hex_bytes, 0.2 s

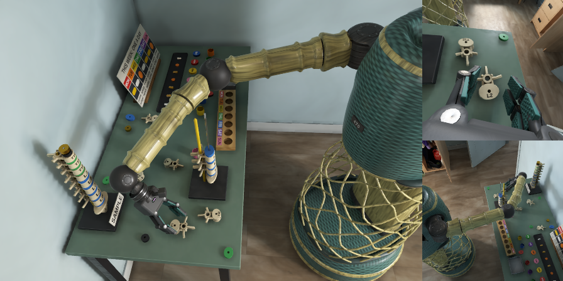R -193 1001 482, 59 76 -27, -42 0 -91, 58. Base. Camera 1063, -5 77 64, 100 7 0

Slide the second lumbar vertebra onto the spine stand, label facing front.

7987FA8BA80C8037F97A5800800800
